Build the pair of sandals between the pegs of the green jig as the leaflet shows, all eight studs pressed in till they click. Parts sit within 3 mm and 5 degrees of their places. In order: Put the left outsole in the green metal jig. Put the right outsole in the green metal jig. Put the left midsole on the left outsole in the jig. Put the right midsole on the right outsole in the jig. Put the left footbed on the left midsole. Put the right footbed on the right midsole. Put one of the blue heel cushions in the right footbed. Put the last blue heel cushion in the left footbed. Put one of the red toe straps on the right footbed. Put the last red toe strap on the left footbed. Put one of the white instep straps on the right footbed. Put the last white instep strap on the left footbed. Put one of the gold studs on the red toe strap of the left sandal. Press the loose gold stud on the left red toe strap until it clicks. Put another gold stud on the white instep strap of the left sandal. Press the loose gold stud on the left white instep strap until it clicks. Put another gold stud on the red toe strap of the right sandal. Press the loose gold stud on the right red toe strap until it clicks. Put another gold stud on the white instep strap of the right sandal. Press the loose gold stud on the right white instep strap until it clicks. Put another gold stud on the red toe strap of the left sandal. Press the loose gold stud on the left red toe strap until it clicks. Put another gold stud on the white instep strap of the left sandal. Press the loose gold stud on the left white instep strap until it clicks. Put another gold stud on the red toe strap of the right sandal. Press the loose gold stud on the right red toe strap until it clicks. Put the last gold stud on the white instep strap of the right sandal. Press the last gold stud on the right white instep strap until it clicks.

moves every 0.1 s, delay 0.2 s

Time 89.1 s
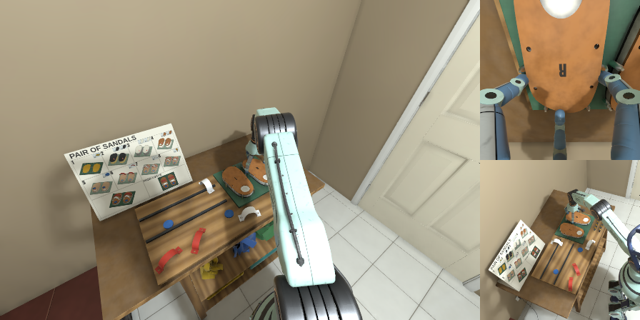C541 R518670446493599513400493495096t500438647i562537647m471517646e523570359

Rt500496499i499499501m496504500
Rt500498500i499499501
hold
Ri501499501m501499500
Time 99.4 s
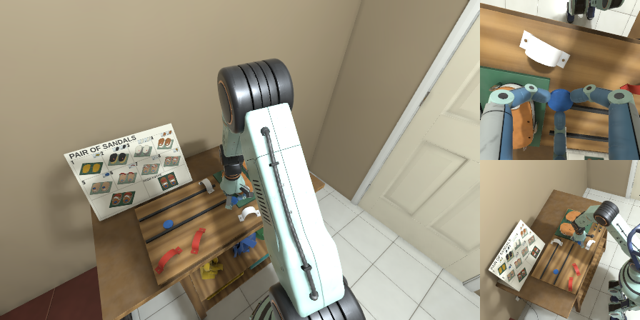C541 R493665378500600501403500474034t500476632i522513632m478512632e506532327

R509500510500497500500i498497499
R518500519500494500500
R527500528500492500500
R534500535500490500500
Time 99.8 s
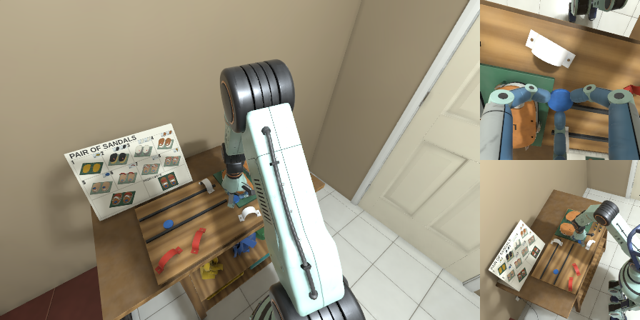C541 R496664381500600501404500471034t500476632i522513632m478512632e507533328

R537500539500489500500
R537500538500489499500
R537500538500489499500i497498498m501498499
R537500538500489500500
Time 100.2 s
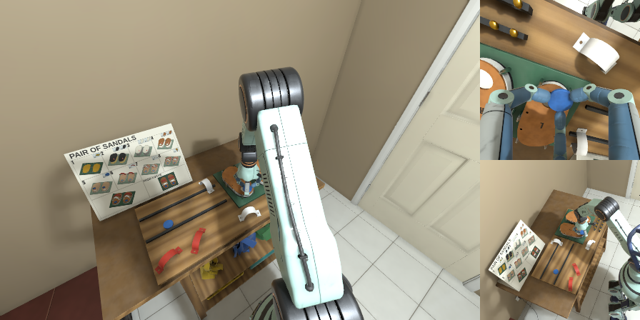C541 R511664397500600500410500457034t500476632i522512632m479513632e514537336

R536501537501489500500
R535501536501490500500
R527503529501492500500
R518504520501495499500
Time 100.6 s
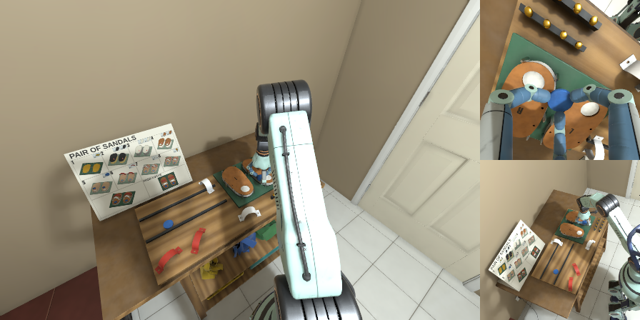C541 R527665413500600500418500442034t500475632i522512632m478512632e523545345

R509502509
R503500502500499500500
R500500500
hold
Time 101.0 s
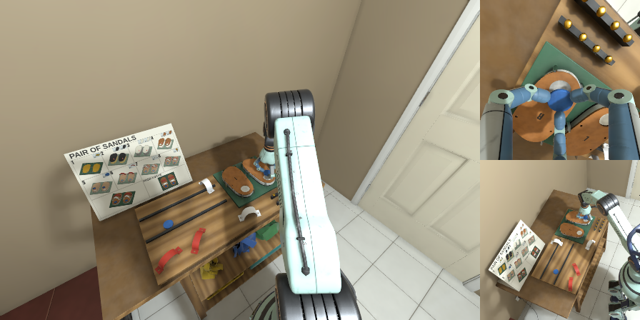C541 R534665420501600500422500437034t500475632i522512632m478512632e528552350

R500501500
R500505500
R500510499
R500511500
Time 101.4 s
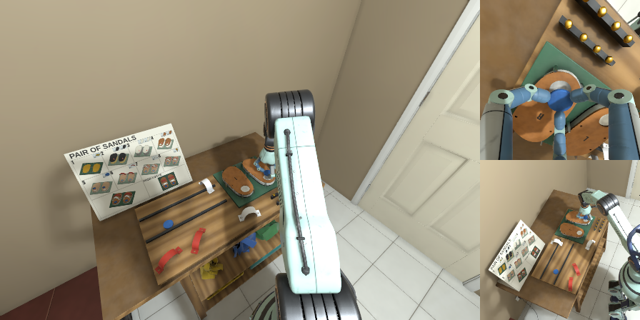C541 R534667420500600500423500437034t500475632i522512632m478512632e528552351

R500510500
R500509500
R500507500
R500504500
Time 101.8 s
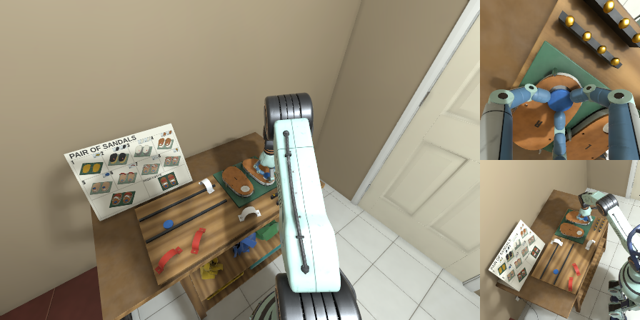C541 R534671420500600500423500437034t500475632i522512632m478512632e528554352

R500502500
hold
R500500500
Ri498499499
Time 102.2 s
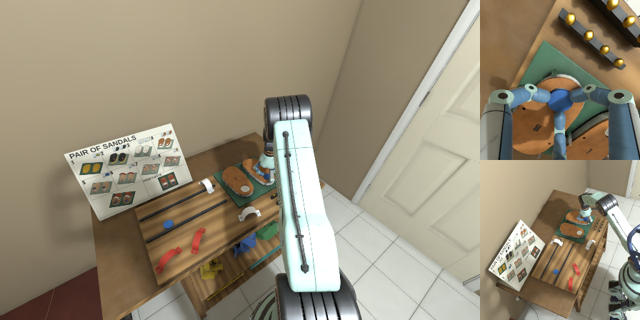C541 R534672420500600500423500437034t500475632i522512632m478512632e528555352

Rt500501500i499499500m501500500
Rt500499500i501500500m499501500
Rt500496500i503502500m497502500
Ri504502500m496502500
Rt500496500
hold
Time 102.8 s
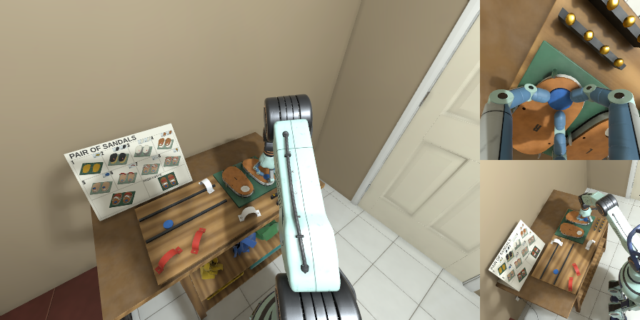C541 R534672420500600500422500437036t500474632i523513632m477513632e528555352

hold
hold
hold
R498487499m500501501
R494475496500501500500t500500501
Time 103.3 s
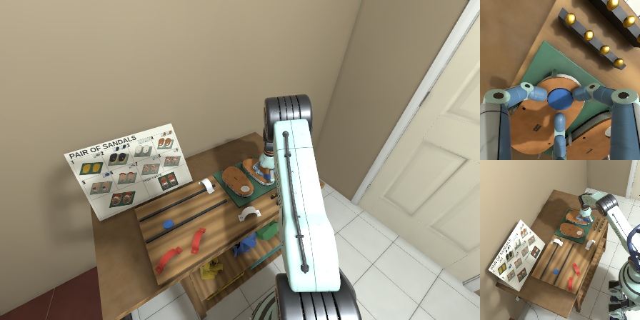C541 R534672420500600500422500437043t500470632i526514632m474514632e528555352

R479477488500504500500
R463487480500506500500
R454495475500507500500
R452499473500508500500
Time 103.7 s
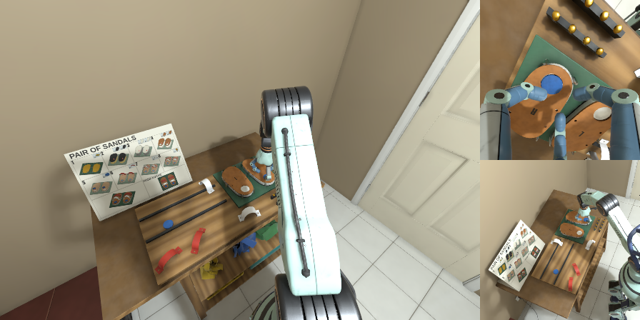C541 R528664417500600500420500440044t500470633i526514632m474515633e525550348

R453500474500508500500
R452500473499508500500
R452500473499508500500
R452500474500508500500
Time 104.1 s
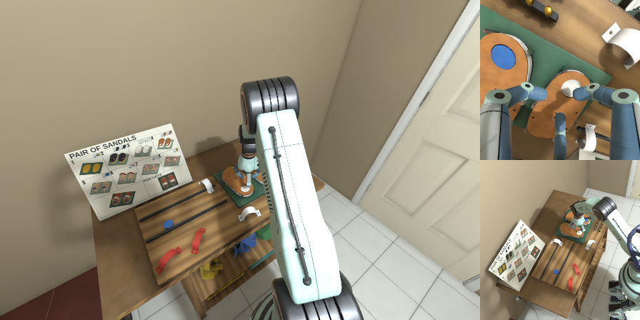C541 R507663405501600501413501450044t500470633i526514632m474515633e515543341

R452500474500508500500
R453499474500508501500
R452500473499508501500
R453500474499508500500
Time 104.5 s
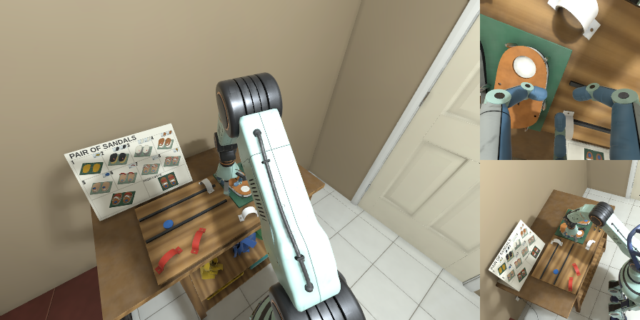C541 R486663394501600501408501461044t500470633i526514632m474515633e504539335

R452500474500508500500
R452500474500508501500
R453500474500508501500
R453501474500508501500
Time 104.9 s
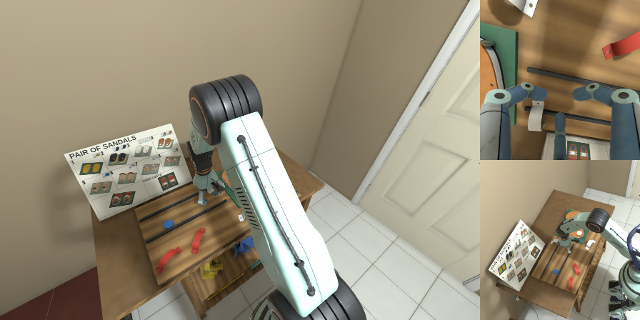C541 R462663380501600501403501474044t500470633i526514632m474515633e492539327

R453501474500507500500
R453501475500507500500
R453506475499507501500
R457513477499507501500
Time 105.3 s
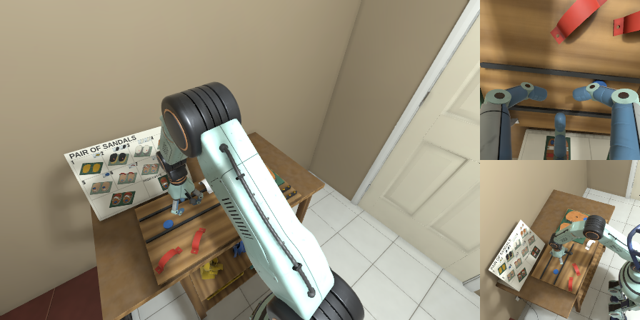C541 R441664369501600501401501486044t500470633i526514632m474515633e483541322

R469518483
R482519490500502501500
R493511496
hold
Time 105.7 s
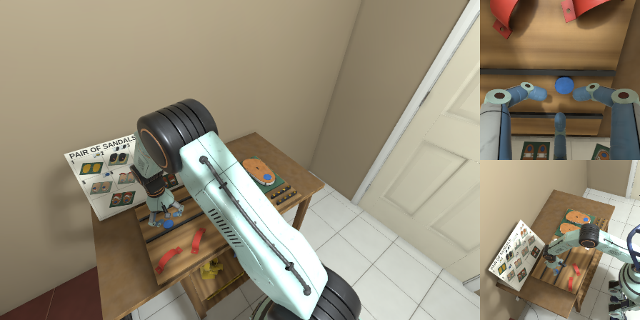C541 R428670362501600500400501492044t500470633i526514632m474515633e476546320

R501500500
hold
R500501500
R500507500
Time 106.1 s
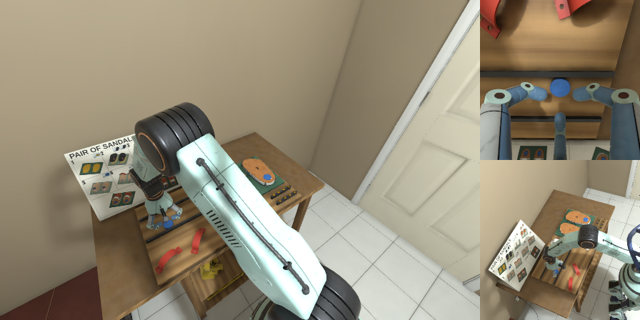C541 R426671361500600500400500493044t500470633i526514632m474515633e474548320

R500513500
R500514500
R500514500
R500513500
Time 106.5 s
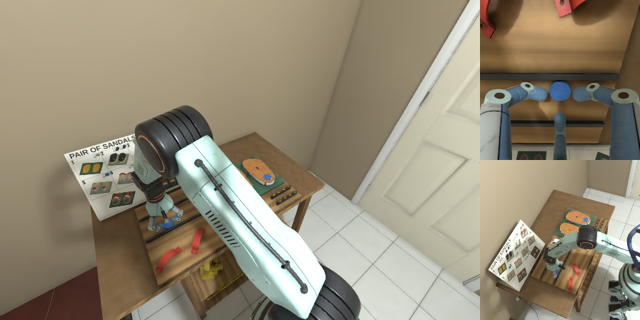C541 R426675361500600500400500493044t500470633i526514632m474515633e473549321

R500511500
hold
R500502500
hold
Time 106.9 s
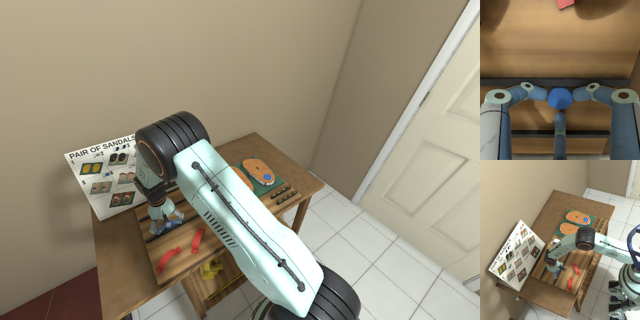C541 R426680361500600500400500493044t500470633i526514632m474515633e471553322

hold
Rt500512500i490495501m510494500
Rt500503499i498499499m503498498
R500501500t500505498i495498498m505497497
Rt500503497i497497497
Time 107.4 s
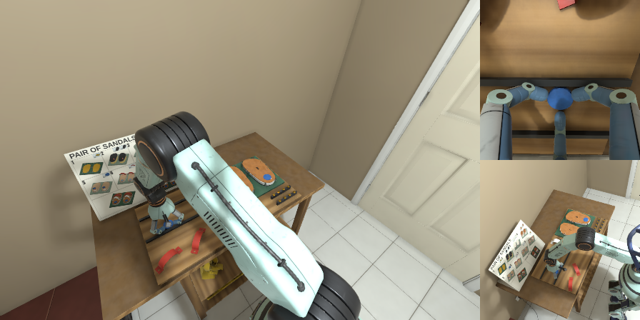C541 R426680361500600500400500493035t500475633i522513633m478513633e471553323

Rt500503499i497498499m503498499
Ri496498498
Rt500502499i498498499m502499499
Rm502499499
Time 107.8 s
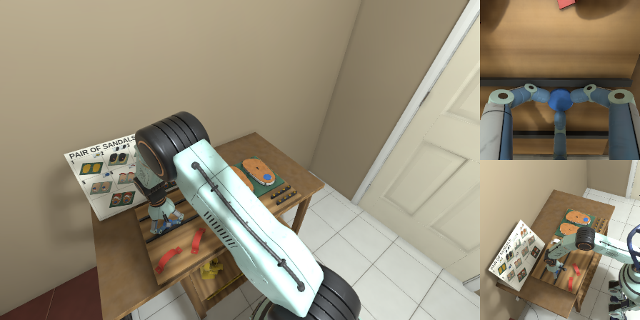C541 R426680361500600500400500493034t500475632i522513632m479512632e471553323

Ri497498499
R500499500i498498499
R500495500
R500490500
R500488500
R500483501
R501474501
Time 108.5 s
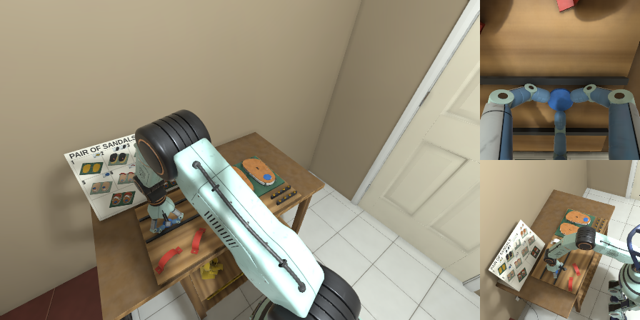C541 R427678361500600500400500493034t500475632i522513632m479512632e472552322

R508473504500498500500
R518480509500496500500
R518489509500496499500
hold
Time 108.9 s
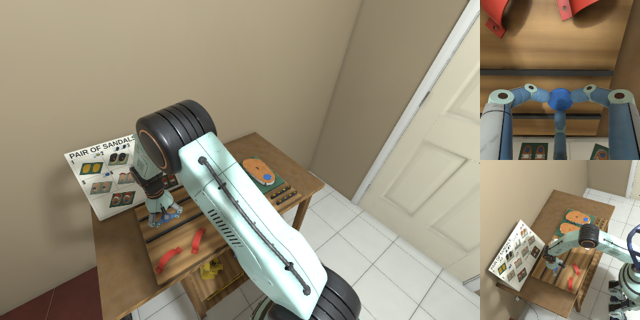C541 R428668362500600501400500492034t500475632i522513632m479512632e476545320

hold
hold
hold
R513500506500497500500
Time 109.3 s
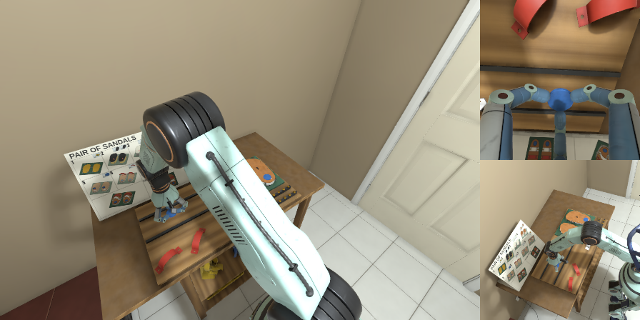C541 R433665364500600501401500488034t500475632i522513632m479512632e478543320

R526500513500494500500
R537500519500492500500
R544500523500491500500
R547500524500490500500
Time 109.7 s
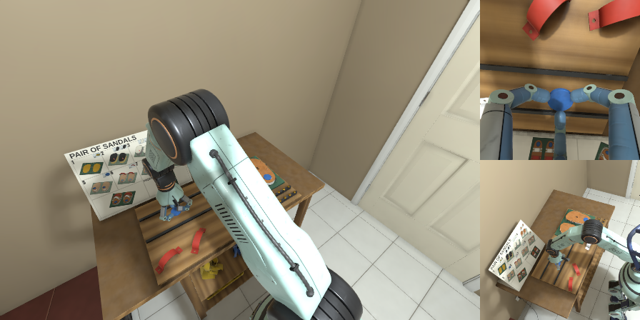C541 R438665367500600501401501484034t500475632i522513632m479512632e481542321

R548500524500490500500i497498499m502498499
R548500524500490500500t500503499i496498498m503498499
R547500525500489500500
R547500524500489499500
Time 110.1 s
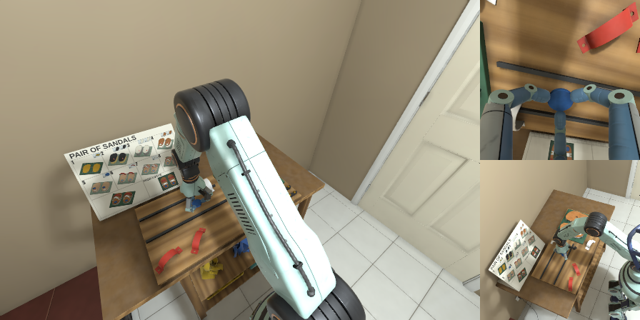C541 R461666378500600500405500467034t500475632i522513632m479512632e493539328

R548500524500490499500
R547500524500490499500
R547500525500490500500
R546500524500490500500
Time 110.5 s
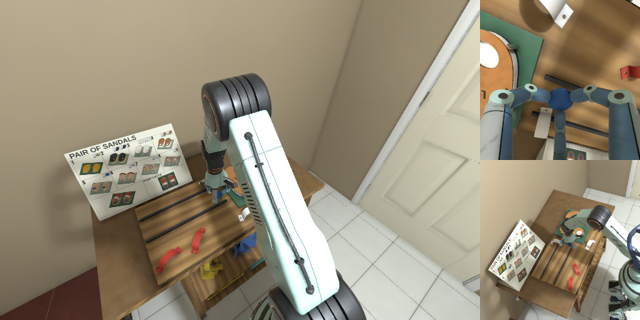C541 R482665389500600500412500453034t500475632i522513632m479512632e503539334

R545500523500490499500
R535500518500492499500
R524500512501495500500
R513500506501497500500t500502499i497498499
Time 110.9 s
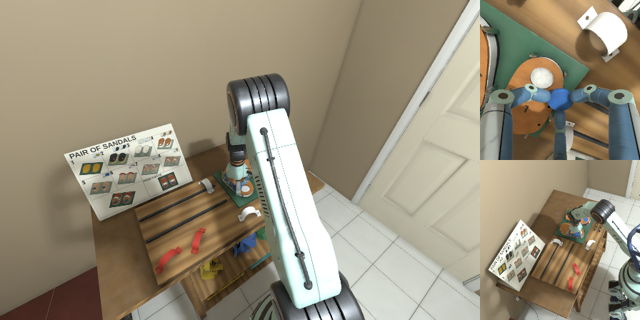C541 R502665400500600500420500440034t500475632i522513632m479512632e511541339

Ri498498499m502499499
R500500500500500499500
R499500500
hold
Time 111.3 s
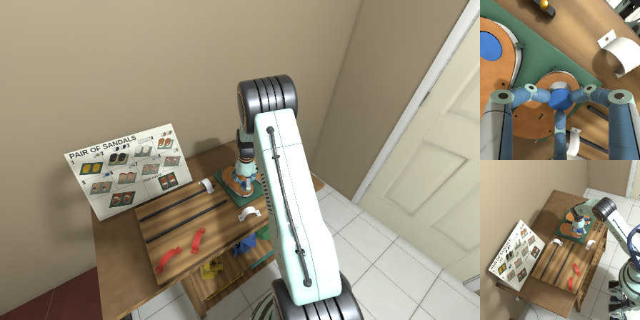C541 R507665402500600500423500437034t500475632i522513632m479512632e513542340

R500501500
R500505500
R499510500
R499511500
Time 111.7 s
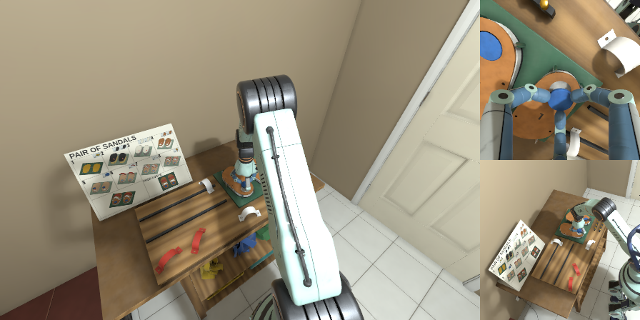C541 R507666402501600500422501437034t500475632i522513632m479512632e513542340

R499510500
R500509500
R500507500
R500504500
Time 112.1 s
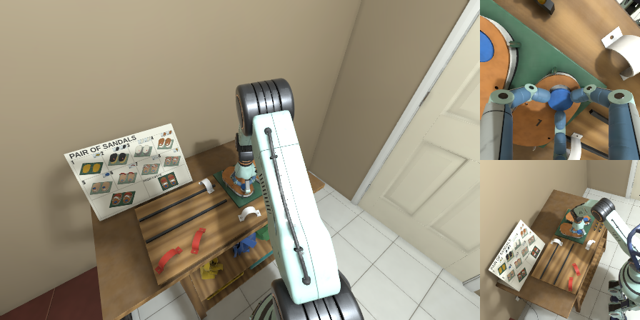C541 R507670402501600500422501437034t500475632i522513632m479512632e513544342

hold
hold
Rt500501500i498499499
Ri499500500m501500500
Rt500499500i501501500m499501500
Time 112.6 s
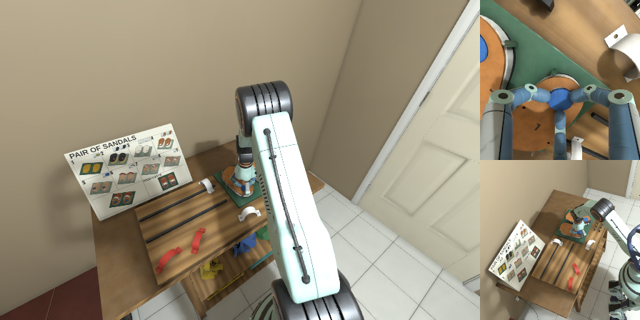C541 R506672402501600500422501437034t500475632i522513632m479512632e512545343

Rt500496500i503502500m497502500
Rt500495500i504502500m496502500
Rm496502500
hold
